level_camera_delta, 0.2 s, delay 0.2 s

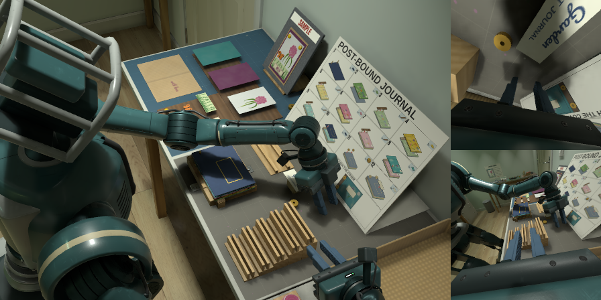R 182 839 558, -37 30 88, 92 -4 40, 18. L 256 998 796, 34 89 -30, 69 -2 72, 34. Base. Camera 1021, 0 71 70, 100 0 0

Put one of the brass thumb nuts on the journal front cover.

R500500500 L460450512529548506500
